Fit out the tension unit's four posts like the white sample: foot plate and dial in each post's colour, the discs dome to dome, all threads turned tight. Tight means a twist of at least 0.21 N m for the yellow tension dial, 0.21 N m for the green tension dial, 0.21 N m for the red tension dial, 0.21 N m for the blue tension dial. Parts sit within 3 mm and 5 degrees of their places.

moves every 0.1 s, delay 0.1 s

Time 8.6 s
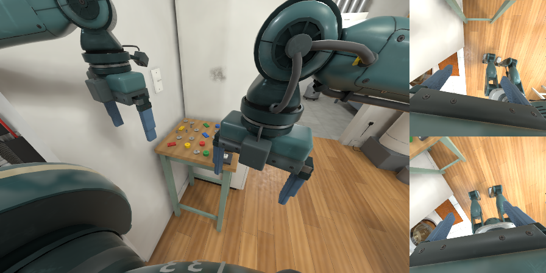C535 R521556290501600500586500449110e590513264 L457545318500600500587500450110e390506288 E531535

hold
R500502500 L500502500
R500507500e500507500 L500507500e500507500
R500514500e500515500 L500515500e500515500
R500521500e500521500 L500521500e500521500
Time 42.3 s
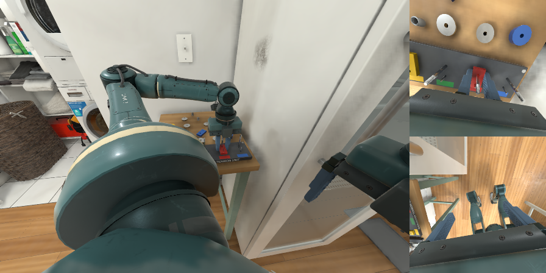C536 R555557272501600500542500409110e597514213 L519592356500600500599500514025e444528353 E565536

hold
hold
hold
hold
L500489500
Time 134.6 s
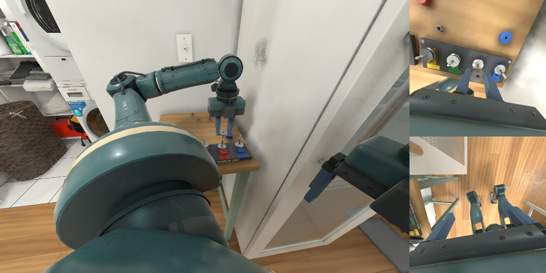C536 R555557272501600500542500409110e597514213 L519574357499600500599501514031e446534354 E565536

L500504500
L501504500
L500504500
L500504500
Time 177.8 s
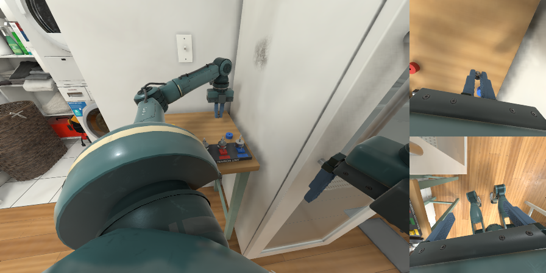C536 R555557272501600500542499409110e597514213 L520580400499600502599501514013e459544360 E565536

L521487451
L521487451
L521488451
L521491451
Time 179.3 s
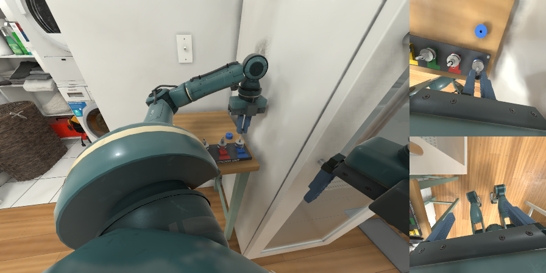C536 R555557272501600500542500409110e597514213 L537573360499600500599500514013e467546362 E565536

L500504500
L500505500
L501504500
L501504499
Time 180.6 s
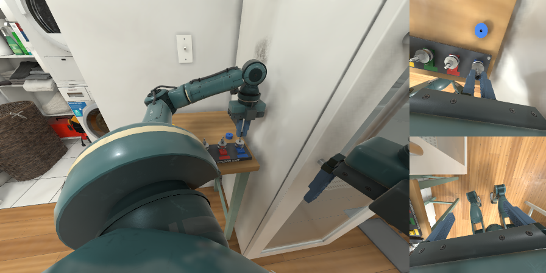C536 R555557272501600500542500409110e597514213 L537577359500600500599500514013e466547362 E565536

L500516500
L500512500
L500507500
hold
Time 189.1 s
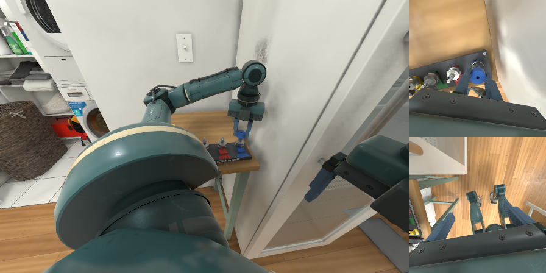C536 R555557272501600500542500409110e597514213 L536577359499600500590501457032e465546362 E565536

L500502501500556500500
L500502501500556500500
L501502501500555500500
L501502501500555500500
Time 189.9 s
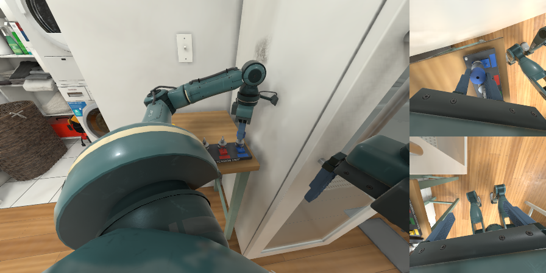C536 R555557272501600500542500409110e597514213 L536577360500600501456500410032e465547362 E565536

L501502501500555500500e499498500
L501502501500556500500
L501502501500556500500
L501502501500555500500
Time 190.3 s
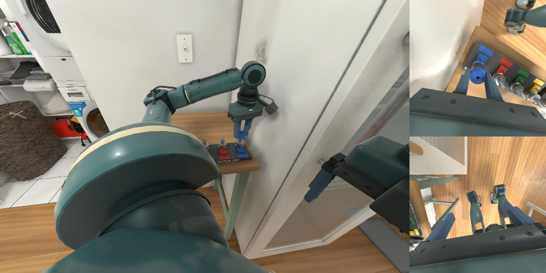C536 R555557272501600500542500409110e597514213 L536578360500600500405500468032e465547362 E565536

L501502500500555500500
L501502500500555500500
L501502500500552500500
L501502500500534500500
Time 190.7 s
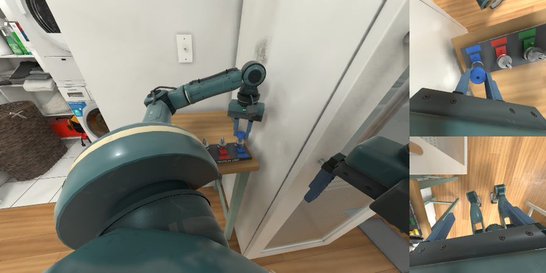C536 R555557272501600500542500409110e597514213 L537578360500600500410500544032e465547362 E565536

hold
hold
hold
L501502500500501500510
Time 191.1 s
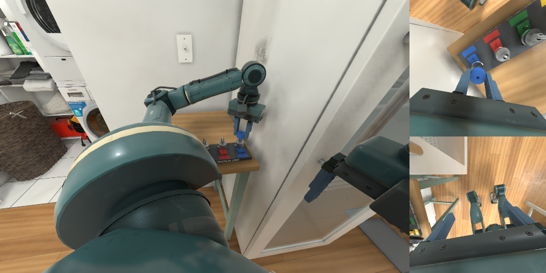C536 R555557272501600500542500409110e597514213 L537578360500600500421500561032e465547362 E565536

hold
hold
hold
L499500500500487500500
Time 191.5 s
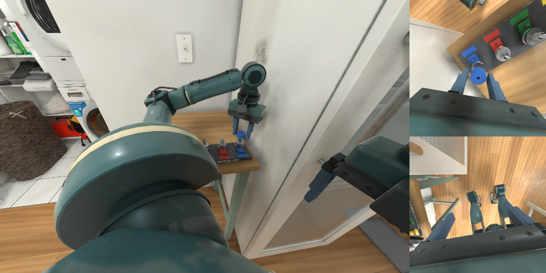C536 R555557272501600500542500409110e597514213 L537578360500600500421500561042e465547362 E565536

L499500500500465500500
L500500500500449500500
L500500500500443500500
L500500500500442500500e499496501
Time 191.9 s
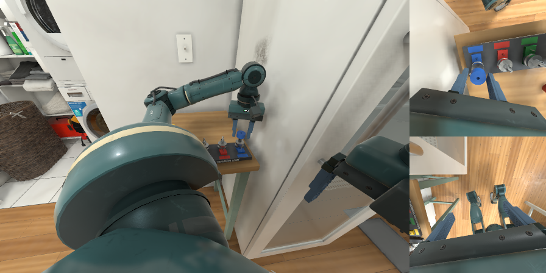C536 R555557272501600500542500409110e597514213 L537578359500600500401500514042e465547362 E565536

L500500500500442500500
L500499500500442500500
L500500500499442500500
L500501500499442500500
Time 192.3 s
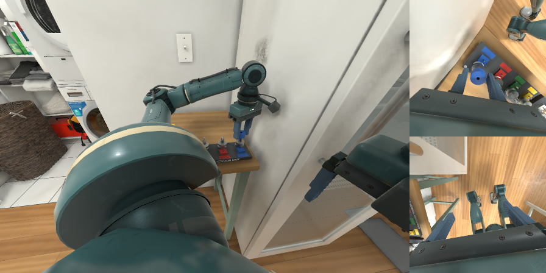C536 R555556272501600500542500409110e597514213 L537578360500600501424500436042e465546362 E565536

L500501500500442500500
L500500500500442500500
L500499500500443500500
L500500500500443500500
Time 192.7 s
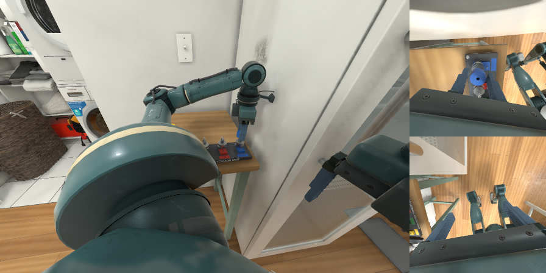C536 R555557272501600500542500409110e597514213 L537578360500600500496500400042e465546362 E565536

L500500500500442500500
L500500500500442500500
L500500500500442500500
L500500500499442500500
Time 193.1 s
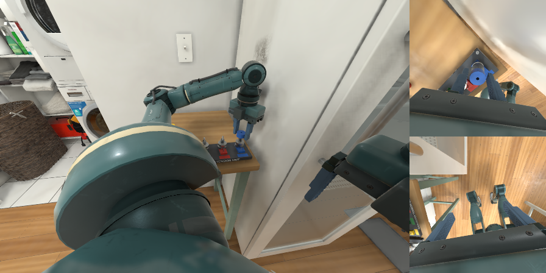C536 R555557272501600500542500409110e597514213 L537578360500600501571501430042e465546362 E565536

L500500500499442500500
L500500500500442500500
L500500500500442500500e499496500
L500500500500454500500
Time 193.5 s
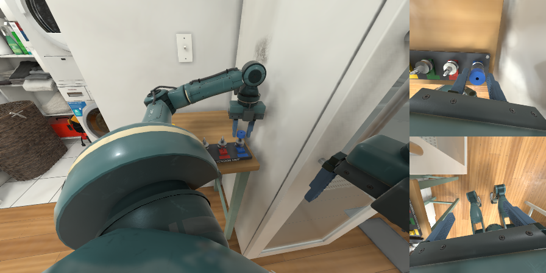C536 R555557272501600500542500409110e597514213 L537578360500600500600500506042e465547362 E565536

L500500500500476500500
hold
hold
hold
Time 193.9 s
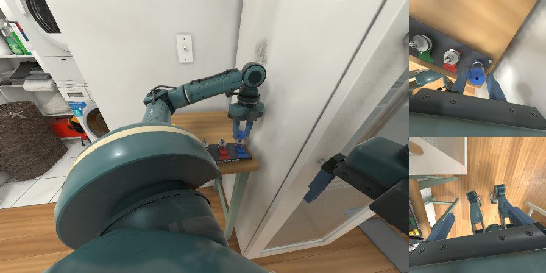C536 R555557272501600500542499409110e597514213 L537579360500600500593500537042e465546362 E565536

L500500500500501500492
hold
L500500500500500500492
L500500500500500500492
hold
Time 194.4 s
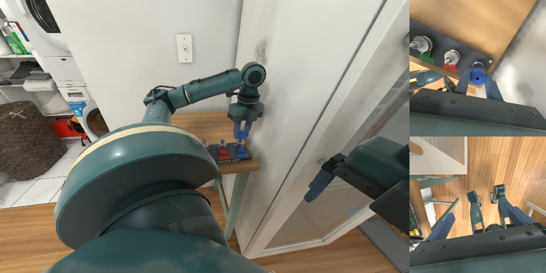C536 R555557272501600500542500409110e597514213 L536579359500600500593500536033e465546362 E565536

hold
L501500500500512500492
L501500500500534500500
L501500500500551499500
L501500500500558500500
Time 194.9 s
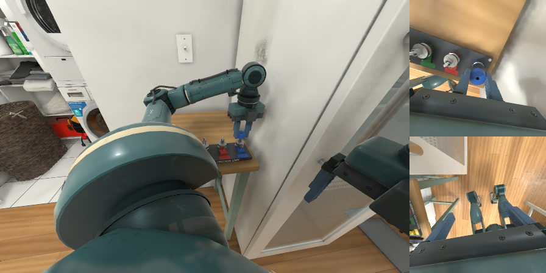C536 R555557272501600500542500409110e597514213 L536579359499600500599501516032e465547362 E565536

L501500500500559500500
L501500500500558499500
L500500500500558500500
L500500500500558500500
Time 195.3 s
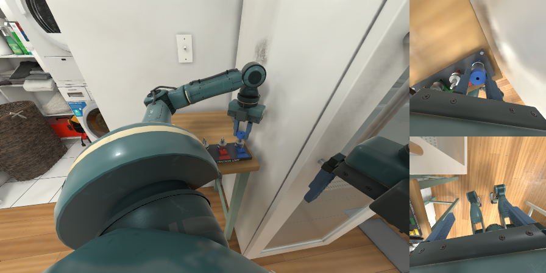C536 R555557272501600500542500409110e597514213 L537579359500600500578501437032e465547362 E565536

L500500500500558500500
L500500500500558500500
L500500500500558500500
L500500500500558500500
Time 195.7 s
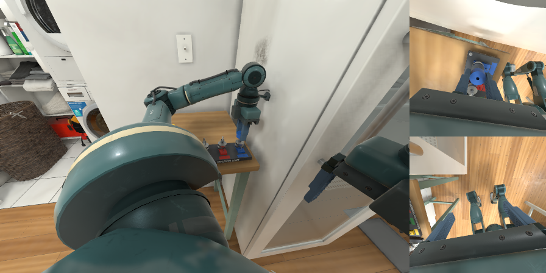C536 R555557272501600500542500409110e597514213 L536579359500600500506501400032e465547362 E565536

L500500500500558500500e499496501
L500500501500558500500
L500500501500558500500
L500500501500558500500
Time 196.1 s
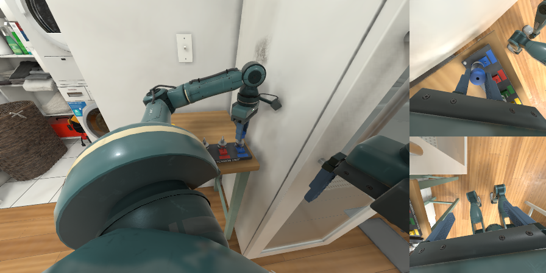C536 R555557272500600500542500409110e597514213 L536578359500600500430500429032e465546362 E565536

L500500501500558500500
L501500501500557500500
L501500501500557500500
L501500501500558500500
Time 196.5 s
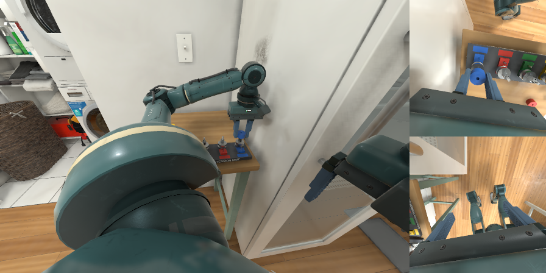C536 R555557272501600500542500409110e597514213 L536578359500600500400500503032e465546362 E565536

L500500501500546500500
L500500501500524500500
hold
hold
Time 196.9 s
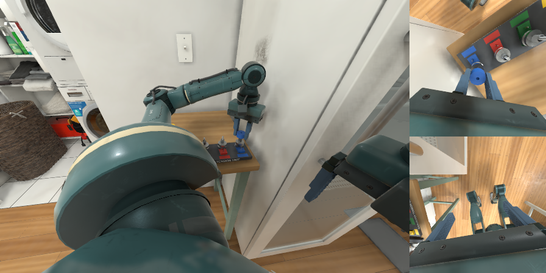C536 R555557272501600500542500409110e597514213 L536578359500600500421500561032e465547362 E565536

hold
L501500501500499500510
hold
hold
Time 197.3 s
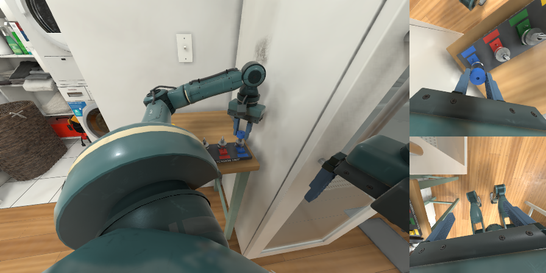C536 R555557272501600500542500409110e597514213 L537578360500600500421500561038e465547362 E565536

hold
L500500499500487500500
L500500500500465500500
L500500500500449500500
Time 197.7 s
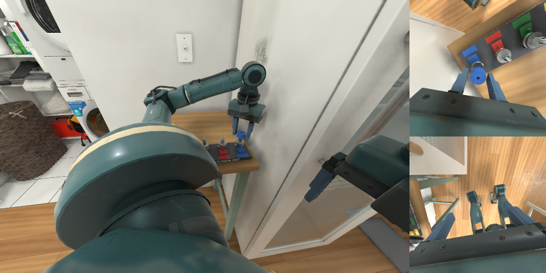C536 R555557272501600500542500409110e597514213 L537578360500600500414500551042e465547362 E565536

L500500500500443500500
L500500500500443500500
L500500500500442500500
L500500500500442500500
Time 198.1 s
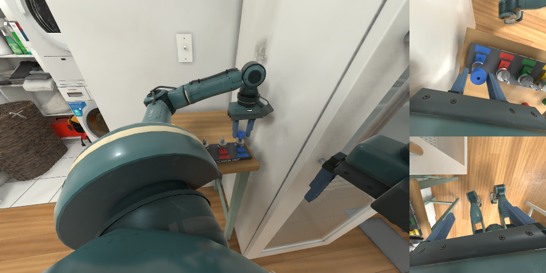C536 R555557272501600500542500409110e597514213 L537578360500600500404500473042e465547362 E565536

L500500500500442501500e499496501
L500501500500442501500
L500500500500442500500
L499500500500442500500
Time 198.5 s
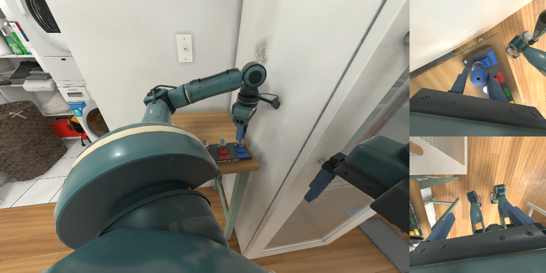C536 R555557272501600500542500409110e597514213 L537579360499600501456500410042e465546362 E565536

L500500500500442500500
L500500500500442500500
L500500500500443500500
L500500500500442500500
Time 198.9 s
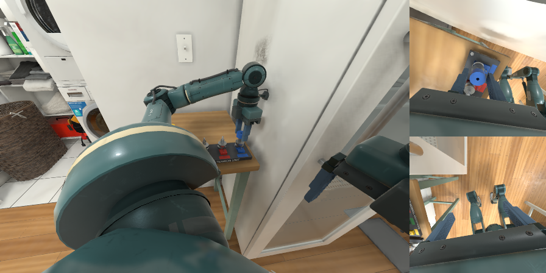C536 R555557272501600500542500409110e597514213 L537579360499600501537501407042e465546362 E565536

L500500500500442499500
L500500500500442499500
L500500500500443500500
L500500500500442500500
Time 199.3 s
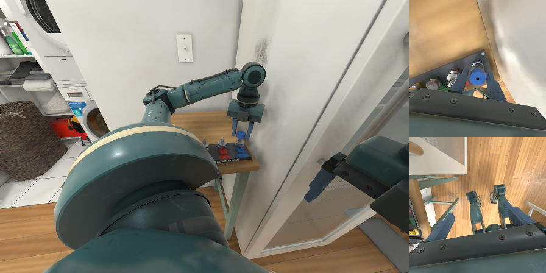C536 R555557272501600500542500409110e597514213 L537579360500600501594500465042e465546362 E565536

L500500500500442500500
L500500500500455500500
L500500500500477500500
hold
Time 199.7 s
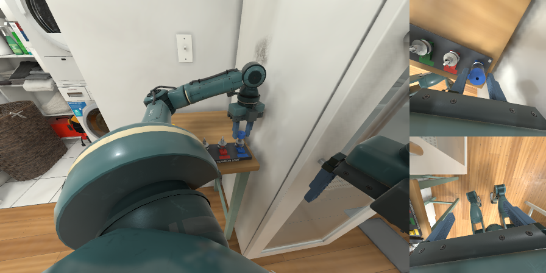C536 R555557272501600500542500409110e597514213 L537579360500600501594500534042e465547362 E565536

hold
hold
L500500500500500500492
hold
L500500500500500500492
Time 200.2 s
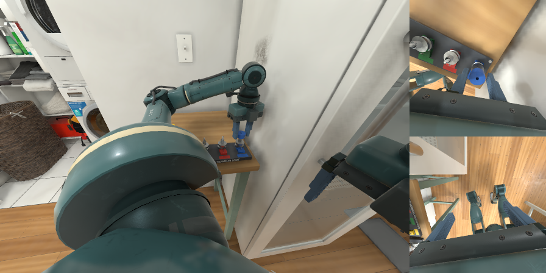C536 R555557272501600500542500409110e597514213 L537579360500600501593500536039e465547362 E565536

L500500500500500500492
hold
L501500500500500500492
L501500500500513500500
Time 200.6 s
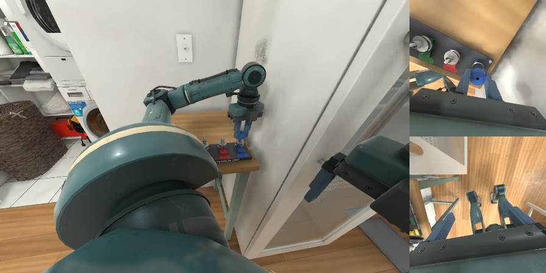C536 R555557272501600500542500409110e597514213 L536579360500600501593500537031e465547362 E565536

L501500500500535500492
L501500500500551500500
L501500500500557500500
L500500500500559500500
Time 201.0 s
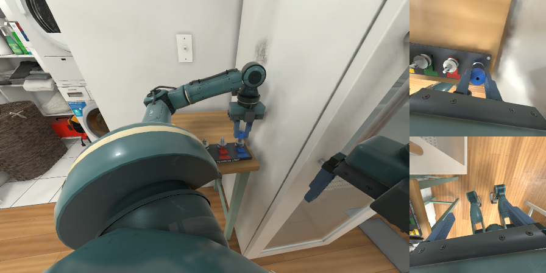C536 R555557272501600500542500409110e597514213 L537579360500600501600500496030e465547362 E565536

L500500500500559500500
L500500500500559500500e499498500
L500500500500558500500
L500500500500558500500
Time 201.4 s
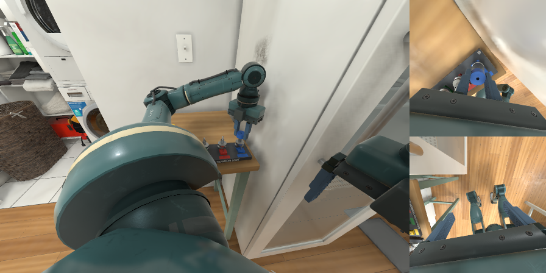C536 R555557272501600500542500409110e597514213 L536579359500600501563500423030e465547362 E565536

L500500500500558500500
L500500500500558500500
L500500500500558500500
L500500501500558500500
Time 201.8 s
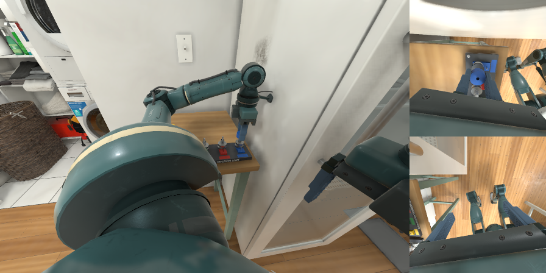C536 R555557272501600500542500409110e597514213 L536579359500600500486500401030e465547362 E565536

L500500501500558500500
L500500501500558500500e500496501
L500500501500558500500
L500500501500558500500
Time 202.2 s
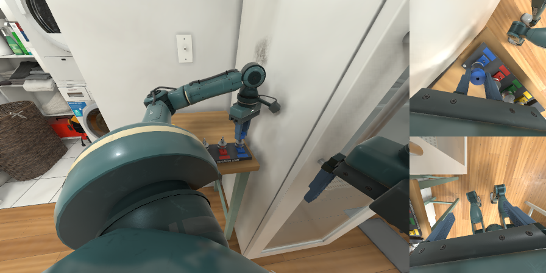C536 R555557272501600500542500409110e597514213 L536579359500600500417500444030e465547362 E565536

L500500501500558500500
L501500501500558500500
L501500501500558500500
L501500501500546500500
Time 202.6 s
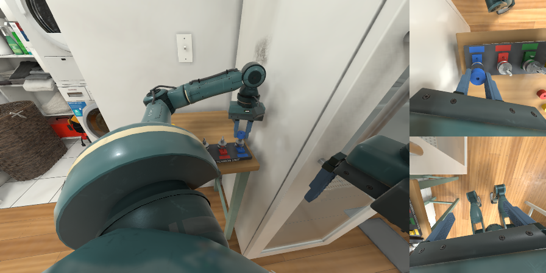C536 R555557272501600500542500409110e597514213 L536579359499600500403500524030e465546362 E565536

L501500501500523499500
hold
hold
L501500501500500500512
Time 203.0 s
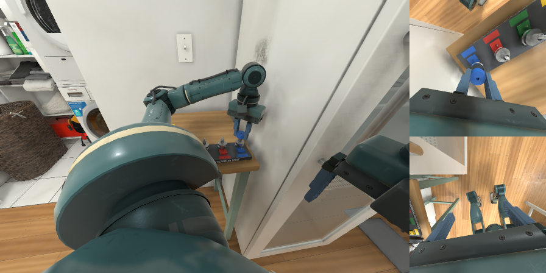C536 R555557272501600500542500409110e597514213 L536579359499600500421499561030e465547362 E565536

hold
hold
hold
L500500500500496499500
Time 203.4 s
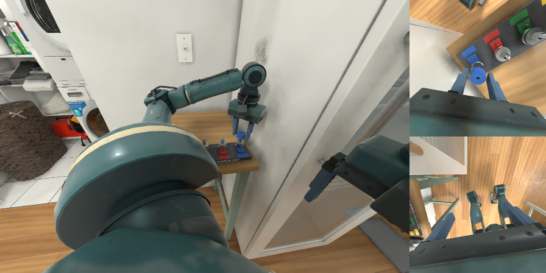C536 R555557272501600500542500409110e597514213 L537579360499600500421499561042e465547362 E565536

L500500500500477500500
L500500500500456500500
L500500500500444500500
L500500500500442500500
